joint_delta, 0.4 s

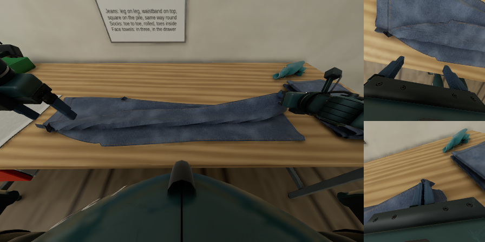R joints 51 90 -62 125 21 -43 75, 512 -404 924, 90 -10 -42, -11 -99 1, 4. L joints 57 83 -30 125 96 -107 40, 350 366 972, 17 0 -98, -1 -100 0, 100. Torso joints 287. Base. Head 0 48. Camera 108 0 1213, 67 0 -74, 0 -100 0

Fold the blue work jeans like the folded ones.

R467580459560401533612496 L500499500500500499500500 E500500
